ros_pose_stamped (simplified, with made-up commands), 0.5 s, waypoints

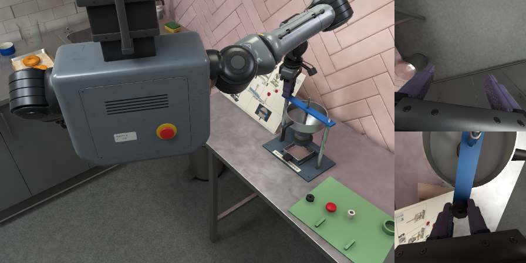R 417 -576 277, 0 0 -100, -71 70 0, 29. L 636 204 232, 0 0 -100, 0 100 0, 94. Base. Camera -749 -36 1159, 75 -10 -66, -17 -99 -3
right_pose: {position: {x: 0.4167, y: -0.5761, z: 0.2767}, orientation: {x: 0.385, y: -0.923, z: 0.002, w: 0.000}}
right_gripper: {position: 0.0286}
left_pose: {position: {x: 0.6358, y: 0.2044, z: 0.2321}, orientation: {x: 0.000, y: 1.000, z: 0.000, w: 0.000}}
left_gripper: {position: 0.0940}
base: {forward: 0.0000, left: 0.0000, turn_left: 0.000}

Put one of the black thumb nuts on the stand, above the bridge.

right_pose: {position: {x: 0.4168, y: -0.5761, z: 0.2758}, orientation: {x: -0.140, y: -0.990, z: 0.001, w: 0.001}}
right_gripper: {position: 0.0000}
left_pose: {position: {x: 0.6358, y: 0.2047, z: 0.2320}, orientation: {x: 0.000, y: 1.000, z: 0.000, w: 0.000}}
base: {forward: 0.0001, left: 0.0001, turn_left: 0.000}
